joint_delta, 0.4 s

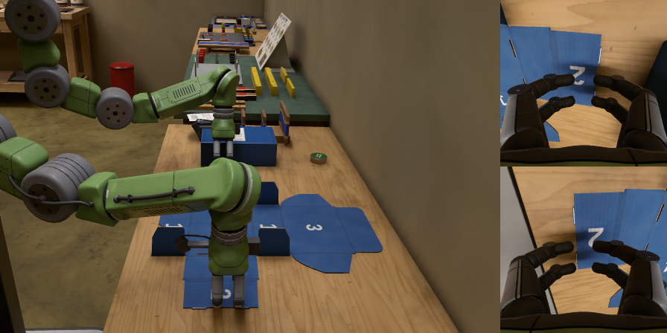R joints 18 6 52 48 137 142 20, 540 -293 38, 0 21 -98, 0 98 21, 24, tips 18 -20 131, 18 20 130, -18 20 131, -18 -20 130. L joints 12 3 51 55 137 143 25, 539 244 38, 0 -22 -98, 0 98 -22, 24, tips 18 20 131, 18 -20 131, -18 -20 130, -18 20 131. Torso joints 674. Base. Camera 516 -962 603, 8 90 -42, 100 -7 4

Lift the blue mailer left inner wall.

R500500499500499498501501t500501500i500501500m500501500r500499499 L500499499501499498500501t500500500i500500500m500500500r500500500 B500500500
